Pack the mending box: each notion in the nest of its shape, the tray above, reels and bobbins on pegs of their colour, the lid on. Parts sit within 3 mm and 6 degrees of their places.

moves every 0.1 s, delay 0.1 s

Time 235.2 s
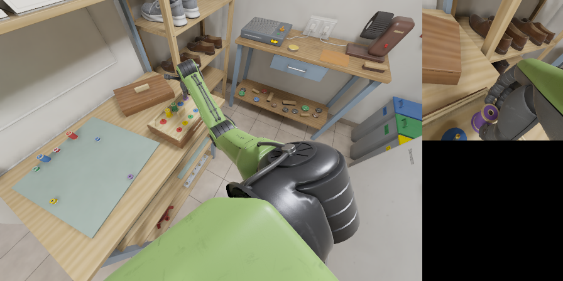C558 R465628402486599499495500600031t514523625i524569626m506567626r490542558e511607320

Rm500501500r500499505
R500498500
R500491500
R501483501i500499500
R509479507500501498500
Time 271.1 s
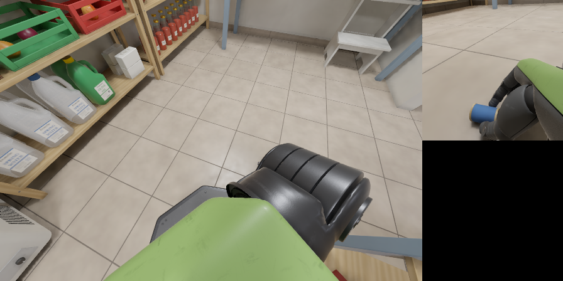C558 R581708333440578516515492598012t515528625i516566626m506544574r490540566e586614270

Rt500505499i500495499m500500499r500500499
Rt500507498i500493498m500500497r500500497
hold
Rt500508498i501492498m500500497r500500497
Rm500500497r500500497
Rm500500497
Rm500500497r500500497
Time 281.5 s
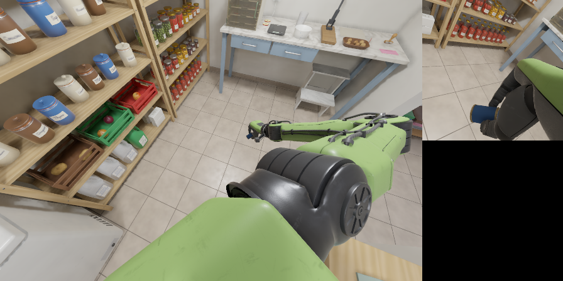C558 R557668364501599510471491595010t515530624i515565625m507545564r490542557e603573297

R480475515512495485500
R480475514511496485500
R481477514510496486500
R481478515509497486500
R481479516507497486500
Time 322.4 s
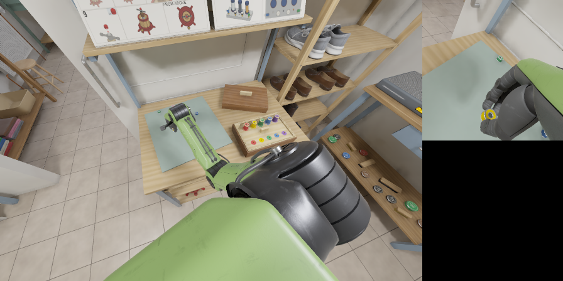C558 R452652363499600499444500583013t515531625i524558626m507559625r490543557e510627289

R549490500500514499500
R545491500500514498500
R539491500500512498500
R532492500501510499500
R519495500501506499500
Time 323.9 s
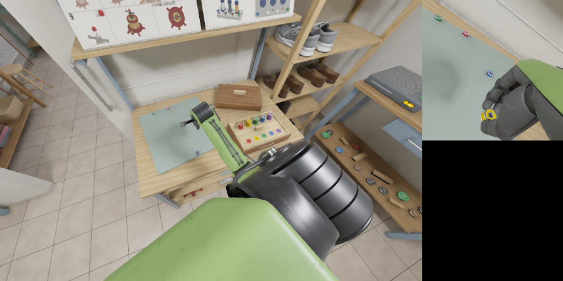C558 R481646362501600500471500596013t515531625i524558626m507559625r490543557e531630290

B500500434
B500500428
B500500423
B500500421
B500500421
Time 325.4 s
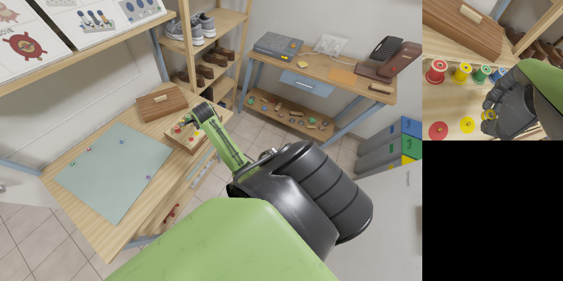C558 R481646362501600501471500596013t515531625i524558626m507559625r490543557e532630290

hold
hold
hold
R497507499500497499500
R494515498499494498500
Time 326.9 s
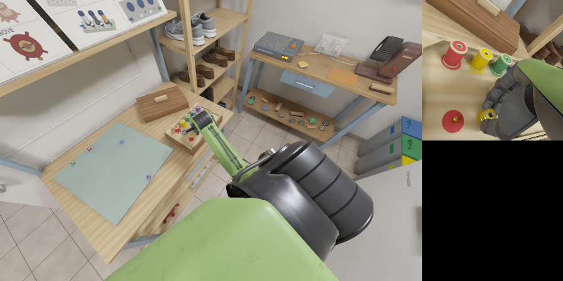C558 R479659362504600500463501593013t516531624i524559626m507559625r490543557e532631285

hold
hold
hold
R500501500t500504499i499498499m500498499
Rt501500500i500501500m500499500
Rt500498500i500502500m500502500
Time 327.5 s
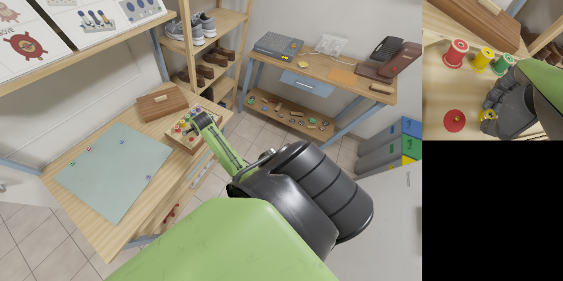C558 R479660362503600500463501593013t515531625i524559626m507559625r490543557e532631285

Rt500497500i500503500m500503500
Rt500497500i500504500m500505500
Rt500493500i500511500m500508500r500499502
Rt500495500i500512500r500499505
Rt499496500i500512500r500499505
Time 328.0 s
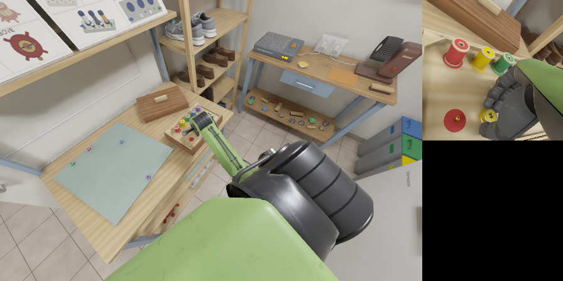C558 R479660362503600500463501593025t516525625i524564625m507566625r490542558e532631285

Rt499500500i500508500r500499505
Rt500501500r500499504
R500496500t500502500r500499504
R500488500i500500501
R501479502500502500500t500505499i499500500m500498499r500500501
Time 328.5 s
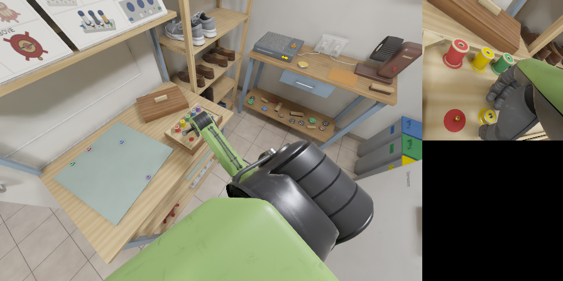C558 R479659362503600500463501593032t515524625i524574625m507569625r490540565e532631285

R502471504500503500500t500508498i499497500m499496499r500500497
R506465509500506500500t500499500i500495500m499500500r500499500
R511461518501509500500r500500501
R517463527501513500500t500495501m500503501
R522467535500516499500
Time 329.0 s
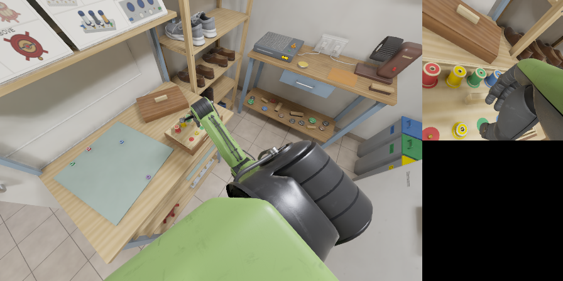C558 R482642367503600501474500597028t515526624i524569625m506568625r490540566e531628293

R524473539500518499500
R526476542500518500500
R527479542501517500500
R528481543501516500500
R529483544501515500500
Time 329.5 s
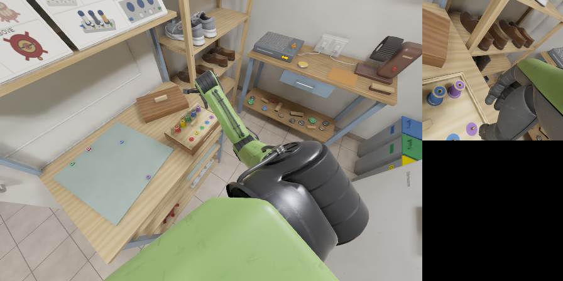C558 R495629388504600500505500600029t515525624i524569625m506569626r490540566e533618312

R529484544500513500500
R528485544500511500500
R528485544500509500500
R529484543500507500500
R528484543500505500500
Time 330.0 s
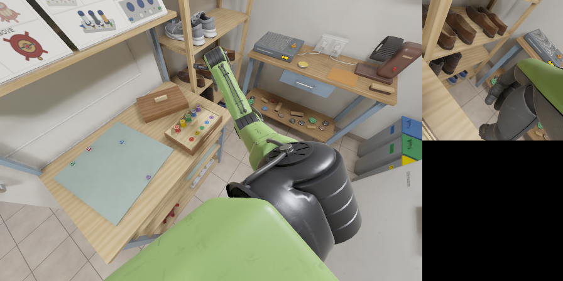C558 R510621411504600498526501597029t515525624i524569625m506569626r490540566e533603326

R527484541
R524485537501501500500
R521485532502500501500
R517486526503499501500
R512489518
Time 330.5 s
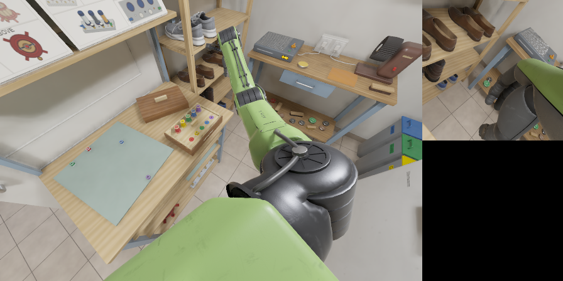C558 R522613430502600498530501595029t515525624i524569625m506569626r490540566e531585338

R506495508
R501499502501500500500
hold
hold
hold
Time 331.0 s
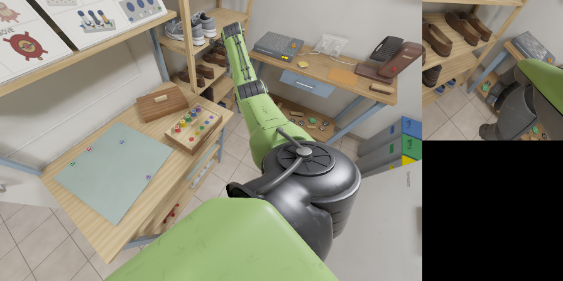C558 R525611434502600500529500596029t515525624i524569625m506569626r490540566e532580340

hold
R500503500e500503500
R500509500e500509500
R500517500e500516500
R499523500e500520500
R499525500e500521500
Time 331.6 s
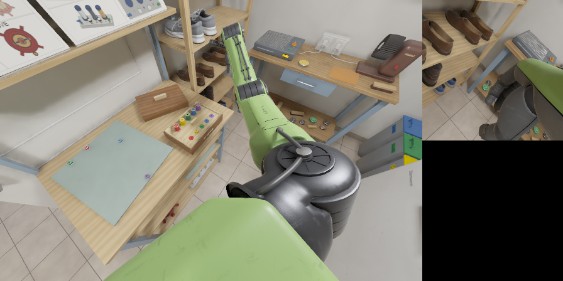C558 R525612434502600500529500596029t515525624i524569625m506569626r490540566e532579340

R500522500e500520500
R500519499e500520500
R500518499e500519500
R500518500e500518500
R500518500e500518501
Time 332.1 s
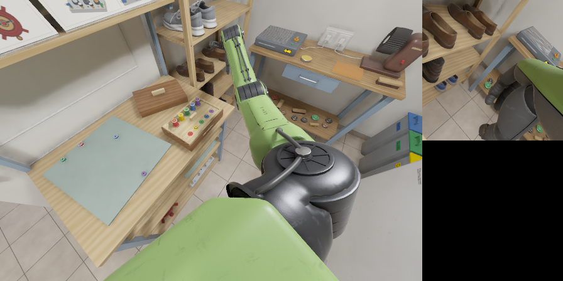C558 R525613434502600500529500596029t515525624i524569625m506569626r490540566e532580339

R500518500e500519501
R500519500e500520500
R500519500e500520500
R499520500e500520500
R499519500e500519500
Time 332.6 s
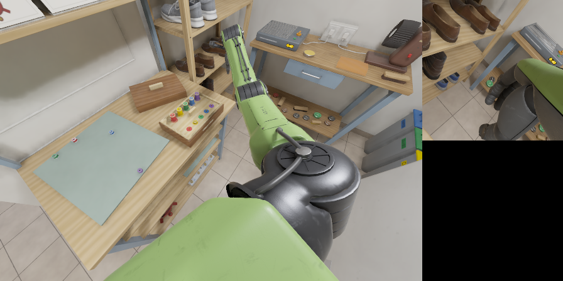C558 R525613434502600500529500596029t515525624i524569625m506569626r490540566e532579339

R500518499e500519500
R500516499e500518501
R500513500e500517501
R500507500e499511501
hold
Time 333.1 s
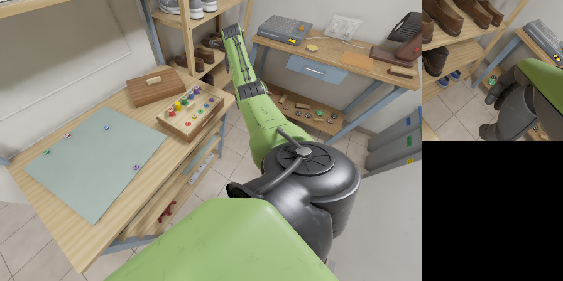C558 R524611434502600500529500596029t515525624i524569625m506569626r490540566e532579340

hold
hold
hold
hold
B500500503
B500500511
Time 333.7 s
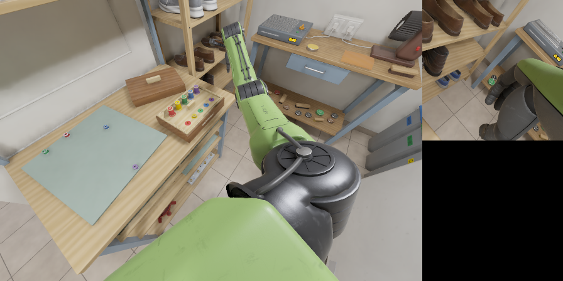C558 R525611434502600500529500596029t515525624i524569625m506569626r490540566e532580340

B500500521
R498500500 B500500532
R497500500 B500500541
B500500549
B500500557
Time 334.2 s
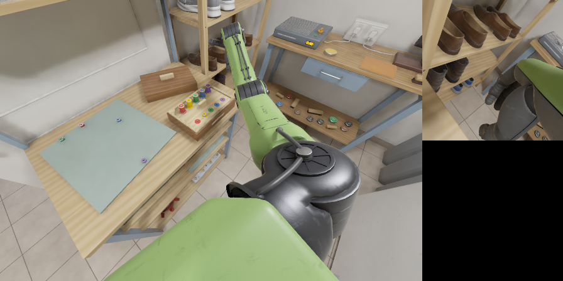C558 R524611434501600500529500596029t515525624i524569625m506569626r490540566e533580339

B500500564
R499500499 B500500570
B500500575
B500500579
R499499500500500500500 B500500582
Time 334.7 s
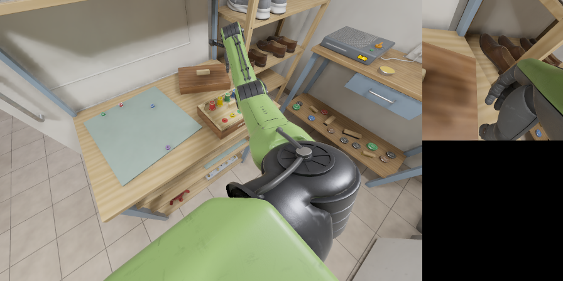C558 R524611434501600500529500596029t515525624i524569625m506569626r490540566e535580339

B500500583
B500500585
R499500500 B500500585
B500500583
B500500579
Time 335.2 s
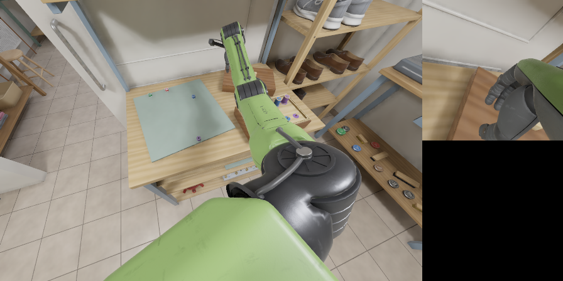C558 R524611434501600500529500596029t515525624i524569625m506569626r490540566e535580339

B500500575
B500500570
B500500564
R501500500 B500500558
B500500550
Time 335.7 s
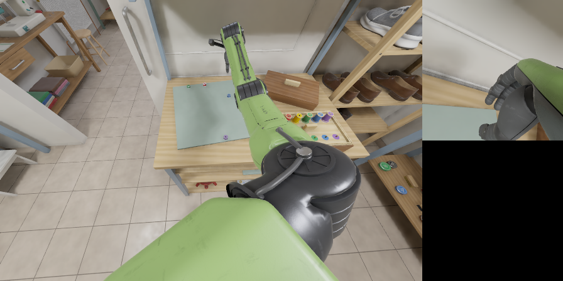C558 R524611434501600500529500596029t515525624i524569625m506569626r490540566e534580339

B500500541
R501499500 B500500531
B500500522
B500500513
R501500500
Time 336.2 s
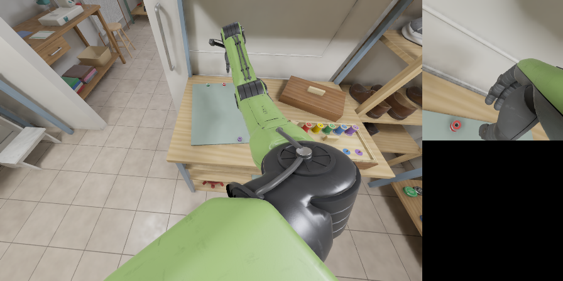C558 R524611434502600500529500596029t515525624i524569625m506569626r490540566e532580340

hold
R501500500
hold
hold
R495506503500498500500t500497500i500503500m500503500
R491514505500497501500t500495500i500505500m500505500
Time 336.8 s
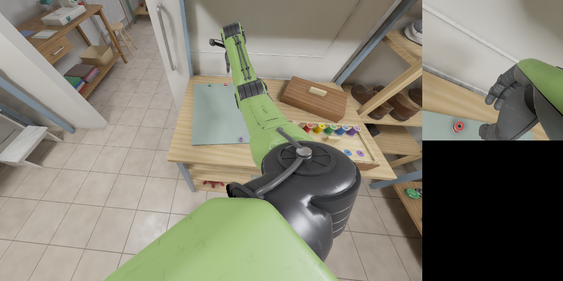C558 R525611434502600500529500596029t515525624i524569625m506569626r490540566e532580340

R492524504500497501500
R496530502
R499533500500499500500
R500531500
R500527500
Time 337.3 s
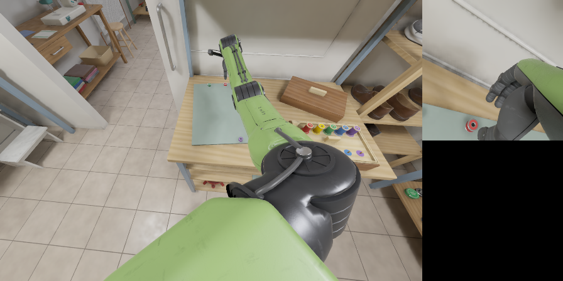C558 R522623435501600500526500597039t515520624i524574626m506574626r490540566e529581339

R500523500
R500517500
R500513500500500500500
R500509500
R499507500500500500500
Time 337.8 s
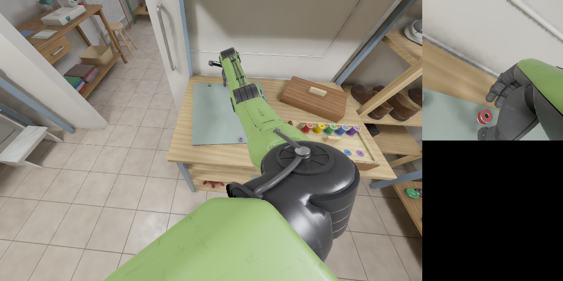C558 R522634435500600500525500597039t515520624i524574626m506574626r490540566e528583339

R499504500
hold
R500501500500500500500
hold
Rm501500500
Rt500506500i500495500m501496500
Rm500495500
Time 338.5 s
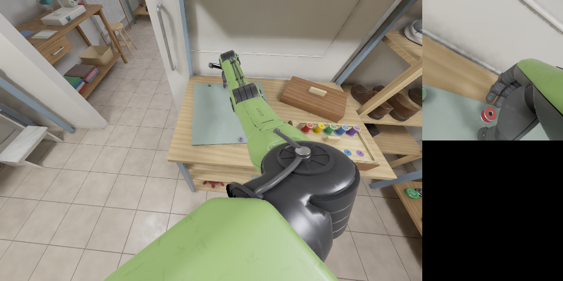C558 R522636435500600500525500597039t515520624i524574626m506574625r490540566e528582339

Ri500495500m500495500
Rt500505500i500494500m500495500
Rt500505500i500495500m500495500
Rt500505500i500494500m500495500
Rt500505500i500494500m500495500
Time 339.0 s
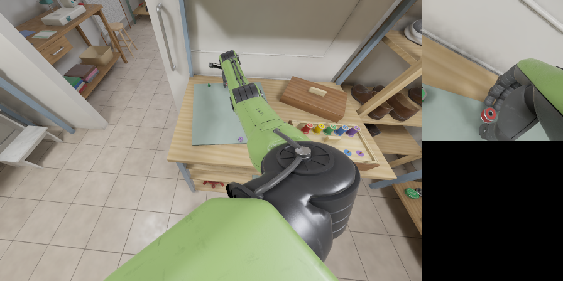C558 R522636435500600500525500597024t515527625i524565626m507566625r490540566e528582339

Rt500506500i500494500m500495500
Rt500506500i500494500m500495500
Rt500507500i500494500m500495500
Rt500504499i500498499m500499499
Rt501508497i499497498m500497498r500500498
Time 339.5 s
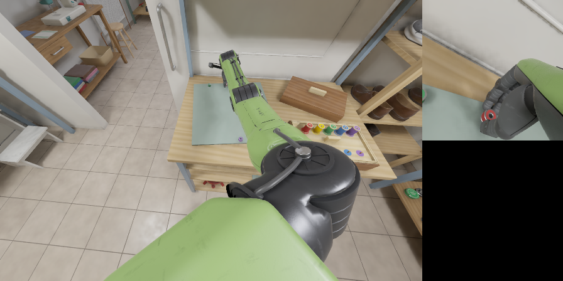C558 R522636436500600500525500597014t515530626i524558626m507560626r490540566e528582339

Rt501510497i499497498r500500497
Rt501511497i499496499m500496499
Rr500500497
Rr500500497
hold
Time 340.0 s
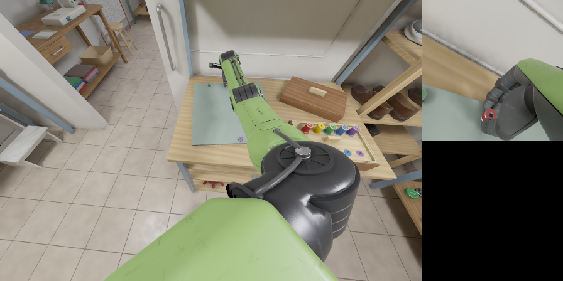C558 R522636435500600500525500597013t515531625i524558626m507560626r490541563e528582339

R500499500m499495498r500500497
R500493500
R501486500501501500500
R503482497501504500500t501509498r500501498
R507483491501507500500
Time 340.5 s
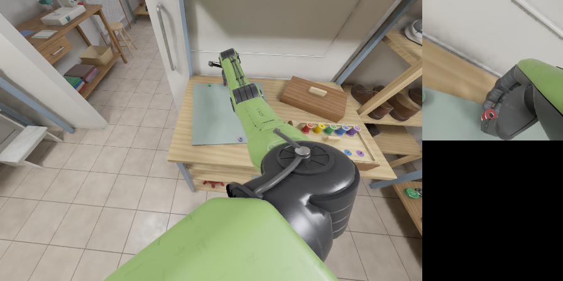C558 R522634435500600500525500597012t515532625i524558626m506560626r490541559e528583338

R513488483500511500500
R519493476500514500500
R523497471500516500500
R525500468501517499500
R526501466501518499500
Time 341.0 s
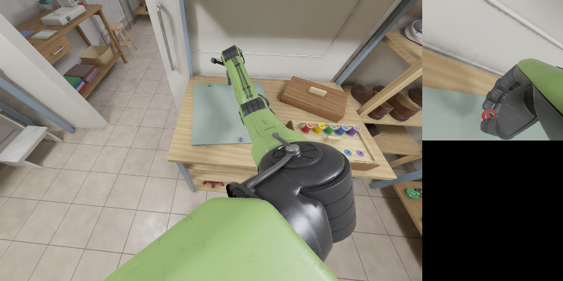C558 R529628426500600501545499589012t515532625i524558626m506560626r490542558e538594332

R526501467501518499500
R524501469501517498500
R522501472500515498500
R519501476500513498500t500508498i499495498r500501500
R516500480500511498500
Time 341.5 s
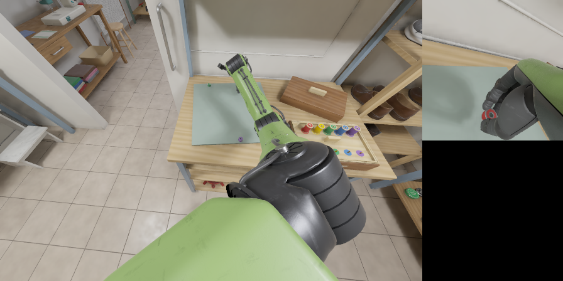C558 R542629410503600504569495572012t515532625i524558626m506560626r490542558e552602324

R510500487500507499500
hold
hold
hold
hold
